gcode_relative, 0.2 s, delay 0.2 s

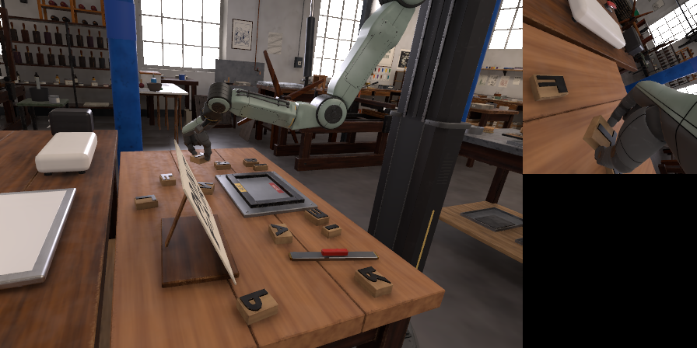R 642 -189 87, -23 -27 -93, 66 -75 5, 24, tips 20 27 149, 20 86 150, 8 53 78, -13 49 70. Base. Camera 737 877 403, -28 -90 -34, -96 27 8

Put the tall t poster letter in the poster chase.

G91 G1 X-13.8 Y19.1 Z0.6 A0.1 B0.0 C12.4 S8.6
M100 (ring) 0.0 1.9 -1.5
